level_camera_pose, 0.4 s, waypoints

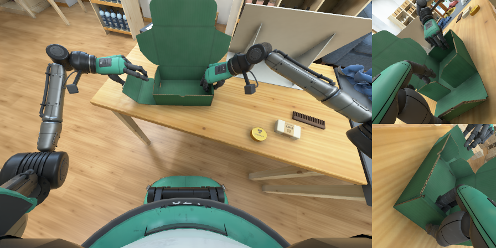R 106 418 381, 1 97 26, -100 -1 5, 3, tips 15 37 124, 23 55 124, 6 56 123, -10 43 55, -22 42 51. L -207 382 388, 42 88 24, -90 44 -3, 81, tips 15 0 125, 24 -98 126, 6 -95 125, -10 -41 65, -21 -39 59. Base. Head 0 50. Camera 458, 0 90 45, 100 0 0
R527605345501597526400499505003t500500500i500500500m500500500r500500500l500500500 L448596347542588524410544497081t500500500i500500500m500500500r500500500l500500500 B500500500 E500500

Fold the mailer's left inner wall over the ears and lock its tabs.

R527610345501597523400500505000t506535481i497485493m499486493r500499501 L461583347543587524411545497031t502464497i499513503m500516499r500500496l501499496 E501500
